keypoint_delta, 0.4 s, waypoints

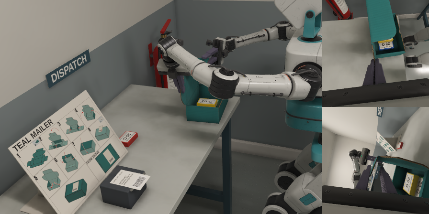R 140 687 1723, -56 -3 -83, -11 99 4, 30. L 22 723 1517, 16 90 41, 94 -1 -33, 2. Base. Camera 1698, -4 47 88, 100 9 0

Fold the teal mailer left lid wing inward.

R515481545490501500515531494 L500500498496499503505499500 B500500500
